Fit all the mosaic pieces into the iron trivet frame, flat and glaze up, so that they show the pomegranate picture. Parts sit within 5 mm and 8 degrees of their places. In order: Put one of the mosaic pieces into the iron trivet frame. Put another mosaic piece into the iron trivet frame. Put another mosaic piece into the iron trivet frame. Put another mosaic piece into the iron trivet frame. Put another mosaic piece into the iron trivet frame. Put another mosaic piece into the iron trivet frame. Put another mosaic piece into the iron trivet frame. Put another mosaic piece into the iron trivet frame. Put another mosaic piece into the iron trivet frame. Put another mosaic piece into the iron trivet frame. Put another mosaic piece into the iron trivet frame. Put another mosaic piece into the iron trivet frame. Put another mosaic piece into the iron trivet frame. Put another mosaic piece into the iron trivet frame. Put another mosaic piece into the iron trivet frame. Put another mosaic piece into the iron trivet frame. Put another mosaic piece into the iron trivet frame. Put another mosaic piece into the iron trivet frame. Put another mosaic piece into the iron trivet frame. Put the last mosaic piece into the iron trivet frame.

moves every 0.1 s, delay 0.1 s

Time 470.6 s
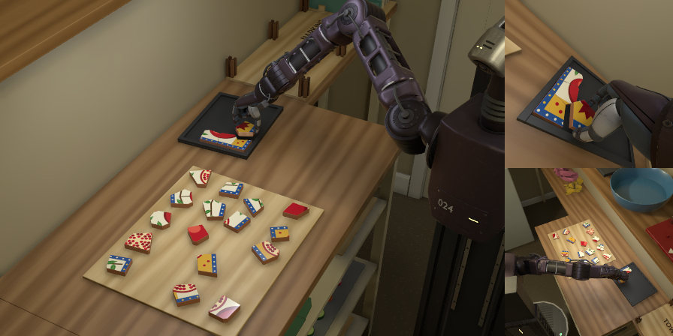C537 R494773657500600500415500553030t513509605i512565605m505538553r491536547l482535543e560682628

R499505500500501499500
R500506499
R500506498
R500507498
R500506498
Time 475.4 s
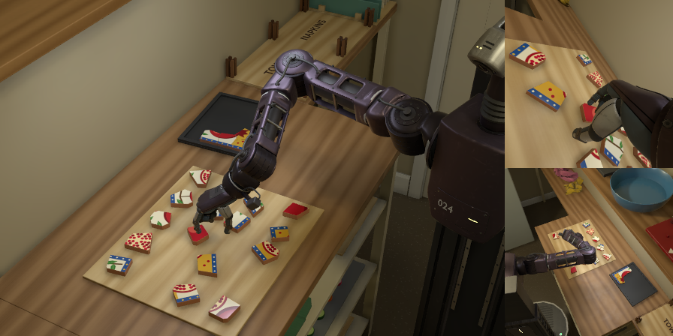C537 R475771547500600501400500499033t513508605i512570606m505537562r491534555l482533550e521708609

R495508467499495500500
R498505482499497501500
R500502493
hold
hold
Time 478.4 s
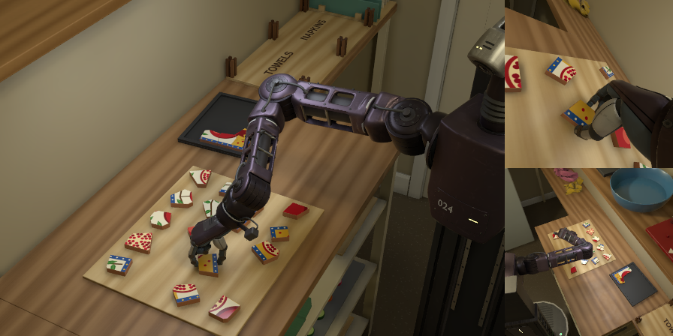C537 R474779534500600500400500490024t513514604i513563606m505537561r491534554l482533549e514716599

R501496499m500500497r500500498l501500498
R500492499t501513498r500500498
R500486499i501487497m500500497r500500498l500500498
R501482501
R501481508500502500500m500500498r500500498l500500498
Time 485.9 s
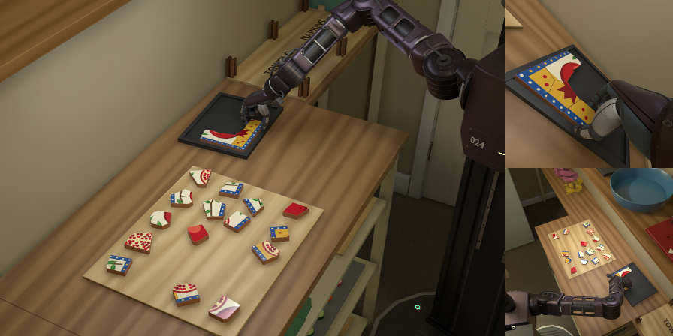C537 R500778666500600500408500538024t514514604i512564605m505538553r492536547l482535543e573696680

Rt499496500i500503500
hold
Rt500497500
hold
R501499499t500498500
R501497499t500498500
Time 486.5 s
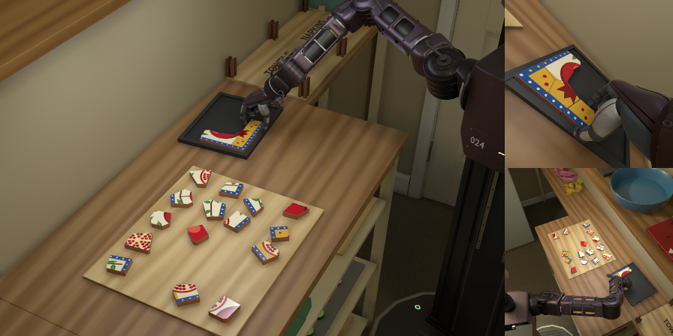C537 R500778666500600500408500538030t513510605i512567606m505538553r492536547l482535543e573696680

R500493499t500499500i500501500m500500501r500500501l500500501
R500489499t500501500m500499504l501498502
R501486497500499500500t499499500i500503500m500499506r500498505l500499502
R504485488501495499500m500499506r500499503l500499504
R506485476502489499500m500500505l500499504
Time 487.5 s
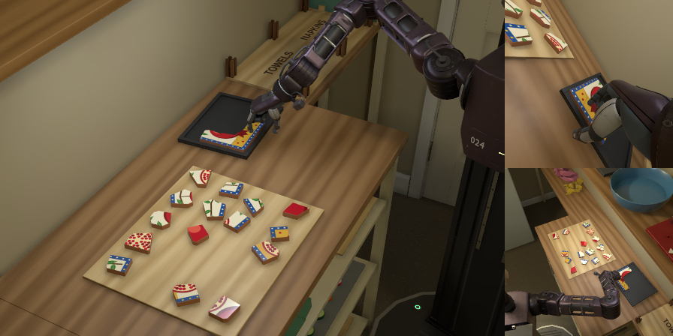C537 R507769641500600509400500495033t512508605i512570606m505537562r492533554l482533549e573692679

R520500426506465501500
R520500426506465502500
R520500428506465503500
R520502429505466504500
R520504429505466504500
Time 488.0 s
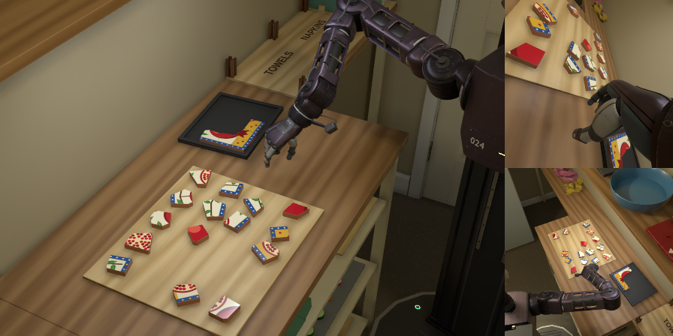C537 R516770607488598516419500441033t512508605i512570606m505537562r492534555l482533550e560699672

R520506432504467504500
R518507439504470504500
R515508451502476504500
R511508464501482503500
R506506481500490502500
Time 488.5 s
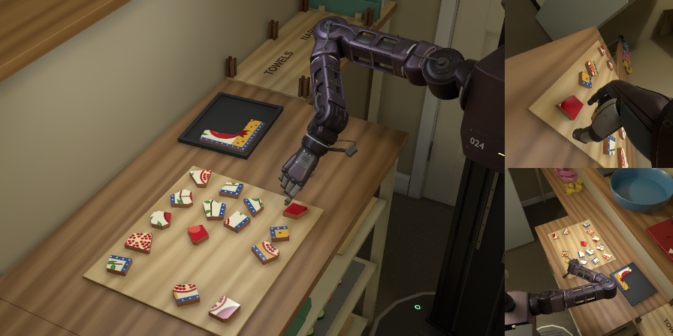C537 R523773581475596514451500413033t512508605i512570606m505537562r492534555l482533550e549710661

hold
R501500499
hold
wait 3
R501500501
hold
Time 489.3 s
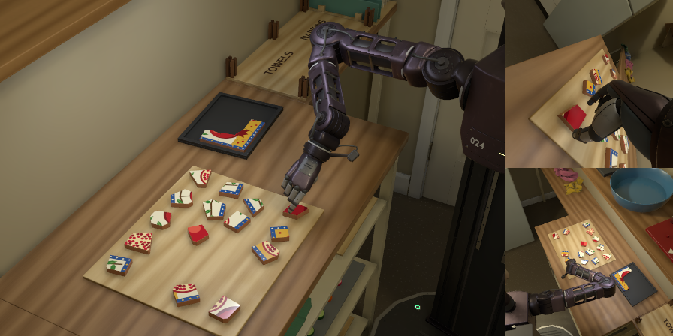C537 R524774578474596512456500410033t512508605i512570606m505537562r492534555l482533550e547713658

hold
hold
R501505499501500500500
R501510499
R501513499501501500500
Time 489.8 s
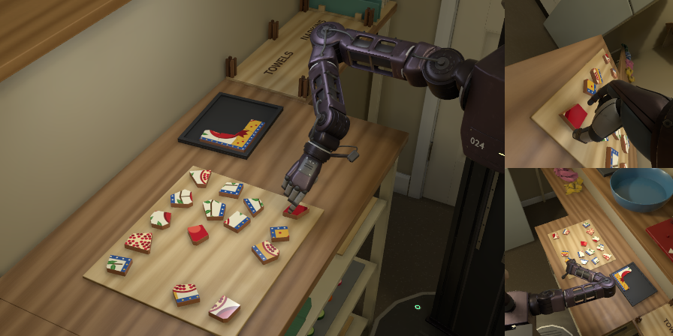C537 R524776578474596513456500410033t512508605i512570606m505537562r492534555l482533550e546713658

R500510499
R500507499
R501504499t500505500i500497500
hold
Ri500496500
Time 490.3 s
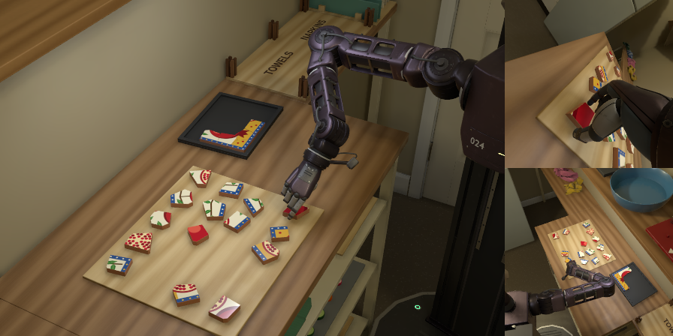C537 R524779578474596514456500410030t512510605i512569606m505537562r492534555l482533550e546715657

Rt500504500i500495500
Rt500504500i500494500
Rt500504500i500494500
Rt500501499i500496499
Rt500506499i501492498m500500499r500500499l500500499
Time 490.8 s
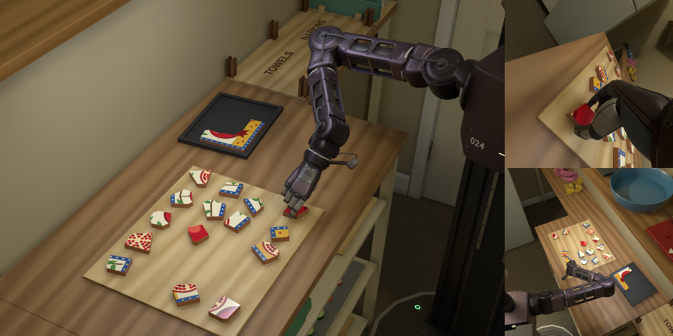C537 R524779578474596514456501410024t512514605i512564606m505537562r492534555l482533550e546715657

Rt501512498i502488497m500500497r500500497l500500498
Rt501514498l501500498
Ri501489498m500500497l501500498
R501496499m500500497r500500498l501500498
R501491499r500500498l500500498
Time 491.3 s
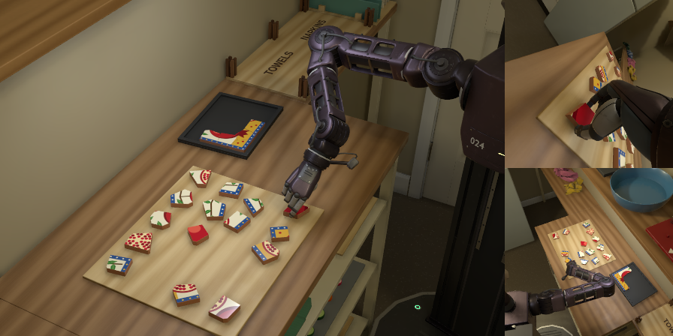C537 R524779578474596514456501410023t513514604i513562605m505537559r492534553l483533548e546715657

R500485499m500500497r500500498l500500498
R500482501
R496485510500499500500m500500498r500500498l500500498
R491490521m500500498r500500498
R484495537500498500500
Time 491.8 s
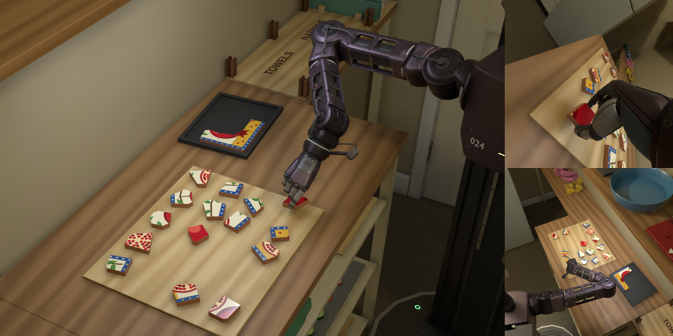C537 R522772582474596513456501410023t513514604i512562605m506537555r492534549l482533545e549710661

R478497549500497500500
R474498559500497500500m500501499r499501499l500501499e533469530
R472499562500497500500
R475499556500497500500
R478500549
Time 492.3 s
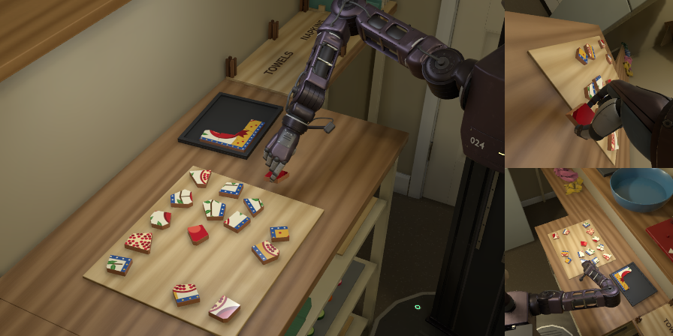C537 R510772608473596512461500408023t513514604i512562605m506538553r491534548l482534544e562696673

R481499542501498500500e508479501
R480499542501498501500r500501499l500501499e509493505
R479499543501498501500
R479499545500497500500
R478500551500496500500
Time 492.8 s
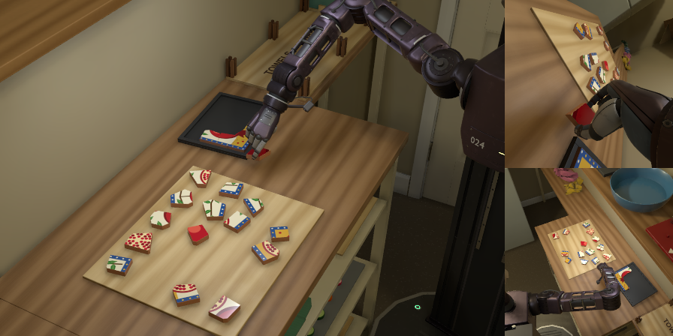C537 R501771628472595512463501407023t513514604i512562605m506538553r491535547l482535543e566692675

R474500557500496500500
R473502559500496500500
R474503557500497500500
R479503546500497500500
R484503534
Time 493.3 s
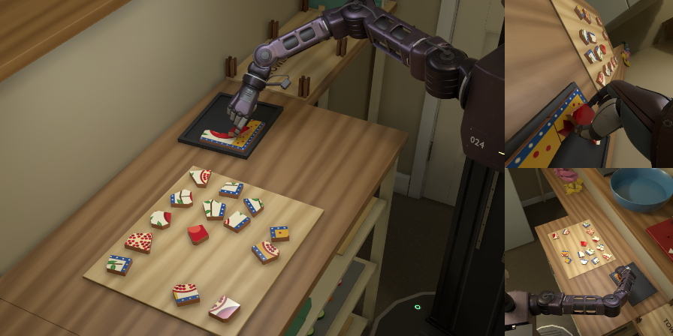C537 R489773655472596509468500405023t513514604i512562605m506538553r491535547l482535543e568704678

R491501518501499501500
hold
hold
hold
hold
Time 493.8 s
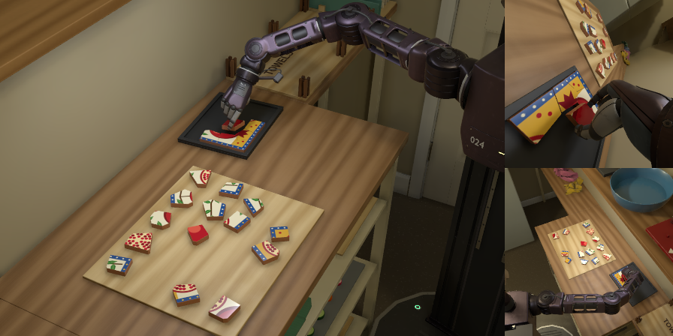C537 R485773662472595509470500405023t513514604i512562605m506538553r491535547l482535543e564707675

R500504499
R500508499500501500500
R499508499
R500505498
R501502497
R502501497
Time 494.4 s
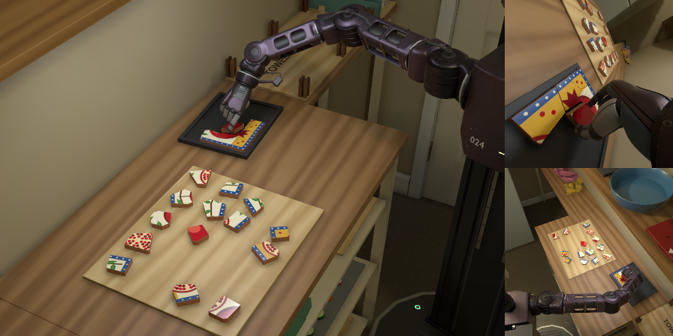C537 R485776662472595509469500405023t513514604i512562605m506538553r491535547l482535543e563708675

R502500497
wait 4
R500500498
Rt500510499i501491499r500501500
Rt500503500i500497500
Rt500499500i500501500r500499500
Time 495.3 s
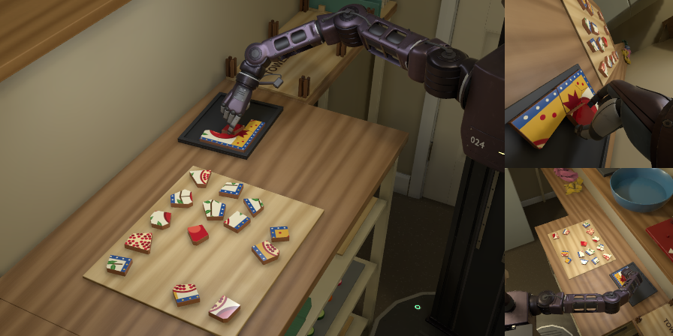C537 R485777661472595509469500405024t512514605i512562605m506538553r492536547l482535543e563708675

Rt500497500i500503500r500499500
Rt500497500i500504500
hold
Ri500503500
Ri500503500
R501499498
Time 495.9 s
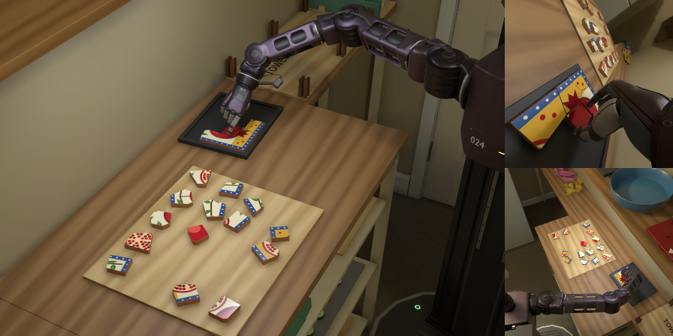C537 R485777661472595509469500405029t512510605i512566605m506538553r492535547l482535543e563708675

R501497498
R501493499i500502500
R501488499m500499503r500500502l500499502
R501486498500500499500t500497500i500504500m500500505r500499503l500499503
R501487488500500498500i501503500m500500505r500499506l500499505
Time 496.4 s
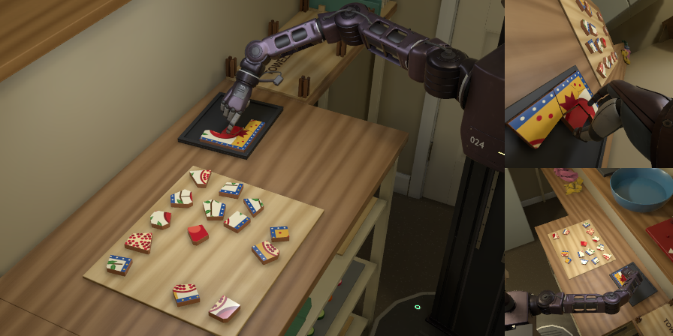C537 R485774661472595509469500405030t512510605i512568605m506537555r492535548l482534544e564708675

R500489476499499497500m500500505
R499492459498498495500m500499504
R499494446498497493500m500499503r500500502l501500501
R499497435498497491500r500500502l501500501
R499499430497497491500m500500501l500500501
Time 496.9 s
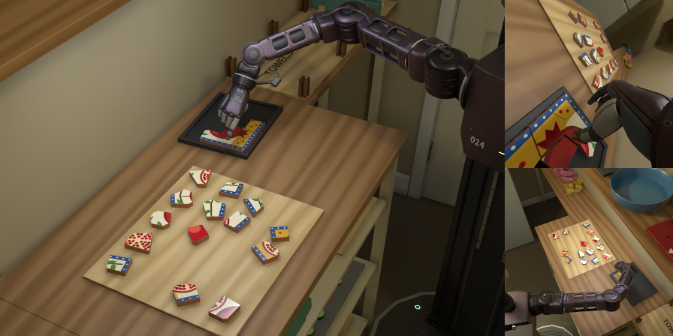C537 R485770644479598507471501404034t512507605i513571605m505536561r492534554l482533548e561706673

R499501427497497491500l500500501
R500502427497497491500l500500501
R500505430498497491500
R500507437498497491500
R500508450498497493500
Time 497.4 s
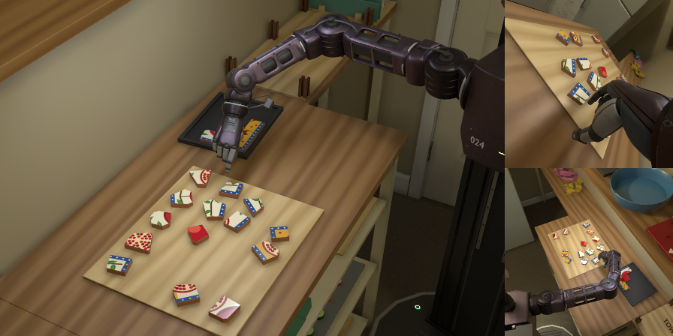C537 R485771611495600502476501403034t512507605i513571605m505536562r492534555l482533550e549709662

R501508464498498495500
R501505480
hold
hold
hold
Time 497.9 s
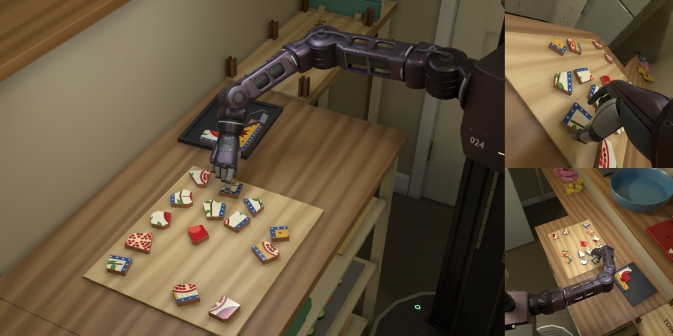C537 R485774598501600500478500402034t512507605i513571605m505536562r492534555l482533550e543712653

hold
R502504499
R502508500500500501500
R502510500
R502509500
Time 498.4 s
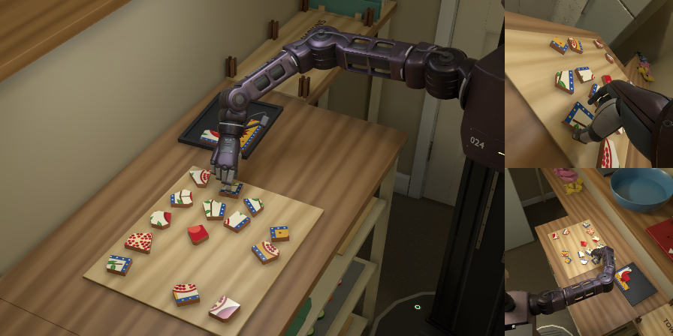C537 R485776598500600500479500402034t512507605i513571605m505536562r492534555l482533550e543712653

R502507499
R501504499t500504500i500494500
hold
Rt500504500i500495500
Rt500504500i500495500
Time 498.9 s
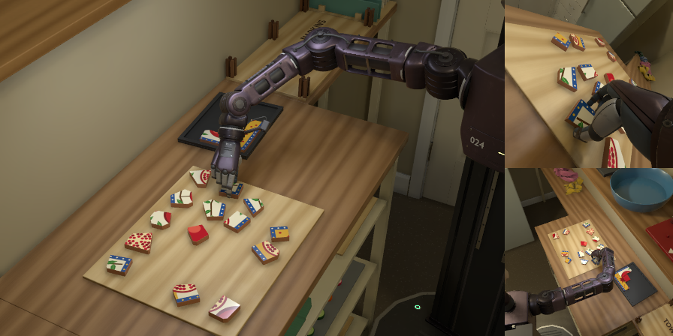C537 R485779598500600500478500402028t512511605i513566605m505536562r492534555l482533550e543713652

Rt500504500i500495500
Rt501500500i500499500
Rt501505499i501496499
Rt501510499i501491499m500500498r500500498l500500498
Rt500512498i501489498m500500497l501500498
R501496500r500500497
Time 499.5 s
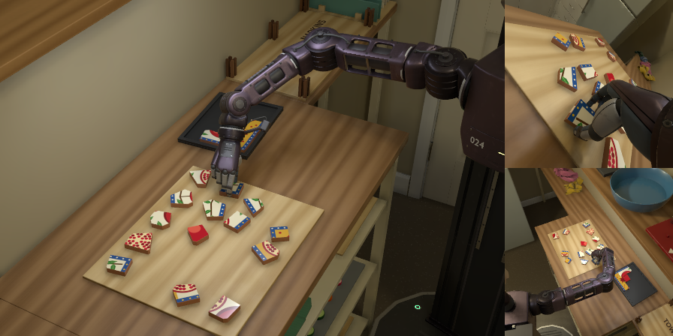C537 R485779598500600500479500402025t513512604i513564605m505536561r492534554l482533549e543713652

R501491500t500513498i501487498m500500497l501500498
R501485499r500500498
R501481500m500500497r500500498l500500498
R498484506500505500500r500500498l500500498
R495490513500511500500
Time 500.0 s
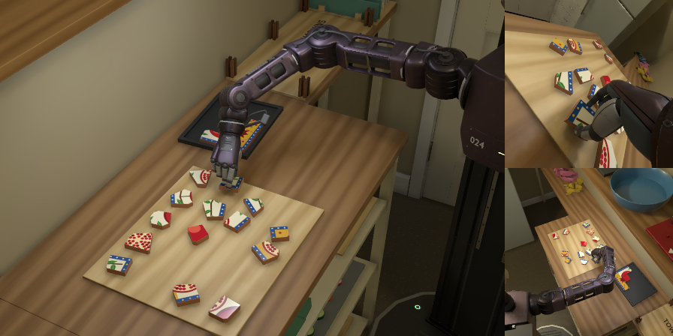C537 R485773599500600500478500402025t512513604i513563605m506536557r492534551l482533546e543712653

R491495523500519500500m500500498r500500498l500500498
R487496530500524500500
R484497538500530500500
R483498540500533500500m500501498r500501499l500501499
R483499542500534501500
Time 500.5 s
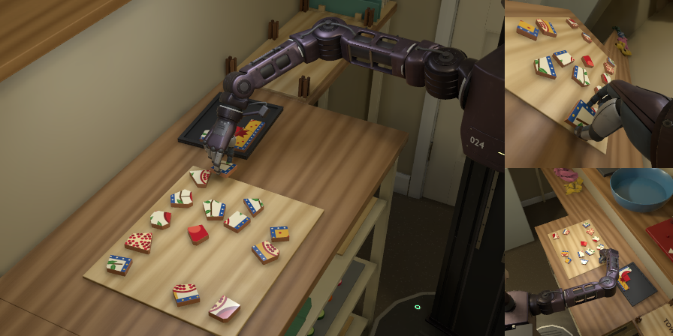C537 R478771614500600500440500420025t512513604i513563605m506537554r492534549l482534543e548709661

R483499542500534501500
R483499542500534500500
R482500541500534500500r499501499l500501500
R482499541501534500500
R482499541501534500500
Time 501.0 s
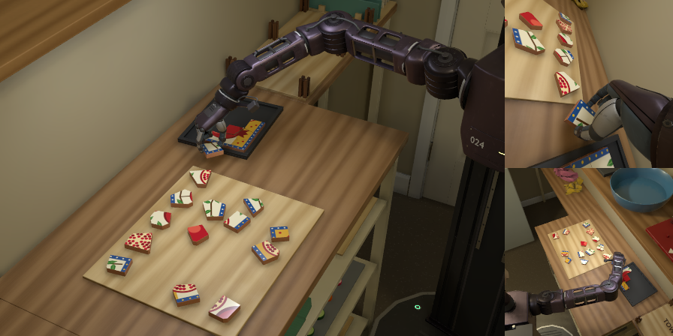C537 R470771634500600500406500465025t512513604i513563605m506537553r491535547l482535543e551708664

R482499541500534500500
R482501541500534501500
R483502540500533501500
R485503535501530500500
R488503527501524500500
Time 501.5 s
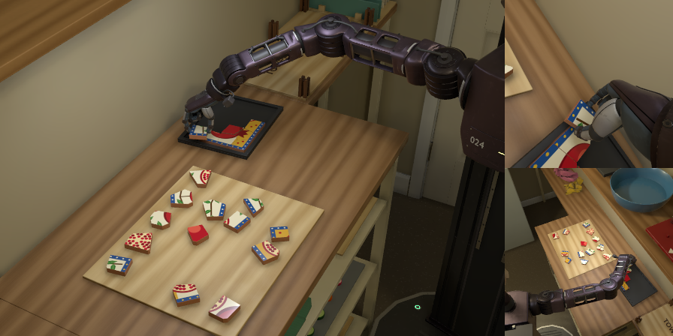C537 R462772652500600500401500513025t512513604i513563605m506537553r491535547l482535543e549709662

R492503519500518500500
R496502510500510500500
hold
R501499500
hold
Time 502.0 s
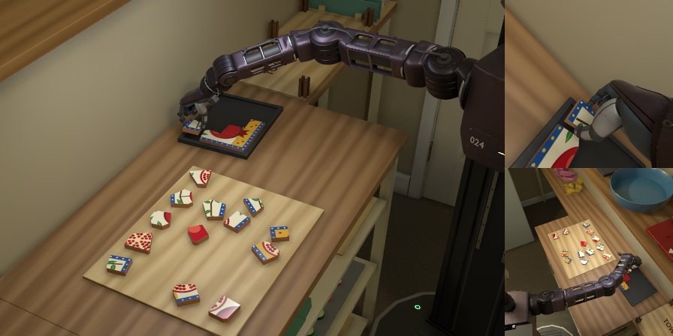C537 R458773659500600500406500534025t512513604i513563605m506537553r491535547l482535543e546712657

hold
hold
hold
R502499498
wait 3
R501503500
R501507500
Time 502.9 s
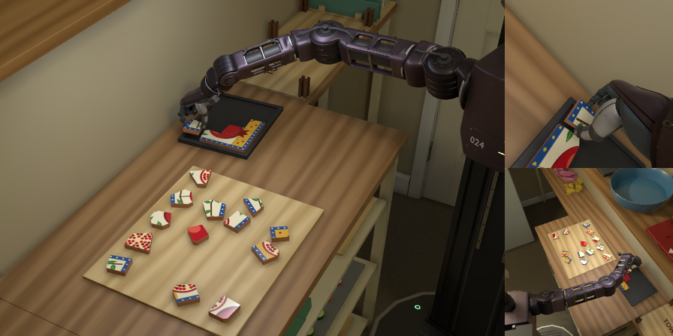C537 R458773659500600500406500534025t512513604i513563605m506537553r491535547l482535543e546712658

R502508500500501500500
R502505499
R502501498
R502500497
R502499497
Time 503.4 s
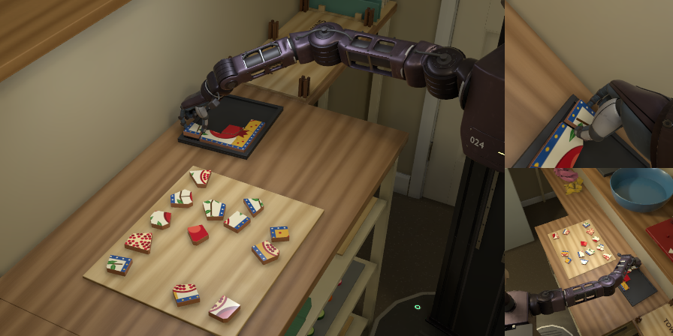C537 R459776659500600500406500534025t512513604i513563605m506537553r491535547l482535543e546712657

R502499497
R502500498
hold
hold
hold
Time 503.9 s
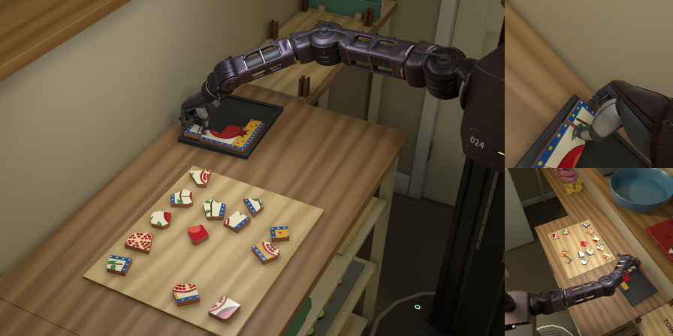C537 R459776659500600500406500534025t512512604i513563605m506537553r491535547l482535543e546712657

R501500499t500509499i501490498r500501500
Rt500503500i500497500
Rt500499500i500501500r500499500
Rt500497500i500503500r500499500
Rt500496500i500504500
Ri500503500
hold
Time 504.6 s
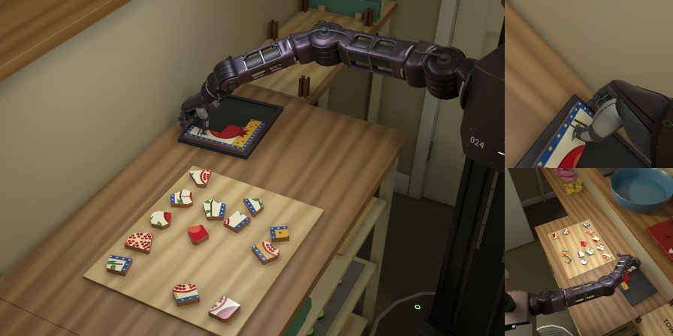C537 R459777659500600500406500534030t512510604i512566605m506537553r491535548l482535543e546712657

hold
R502498499
R502496499
R501493499t500501500i500501500m500499502r500500501l500500501
R501489499m500500505l500498504
R502486497500499501500t500496500i500507500m500499507r500499505l500499503
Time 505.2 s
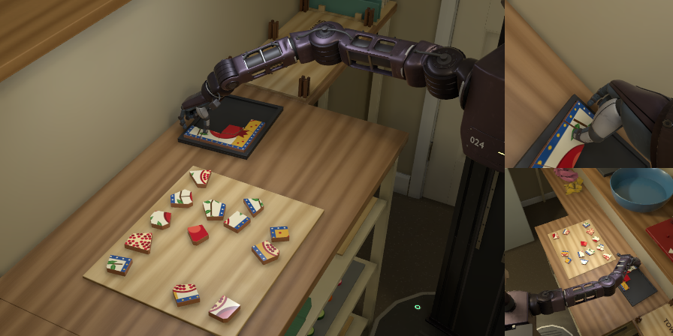C537 R459775659500600500406500534032t512508604i512569605m506537554r491535548l481535544e546712658

R506486489500496501500t500494500i500507500m500500505r500499504l501498504
R511489478499493501500m500500504l501499503
R517493462497488500500m500500503r500500502
R522495449496483500500r500500502
R527497439495479500500l500500502
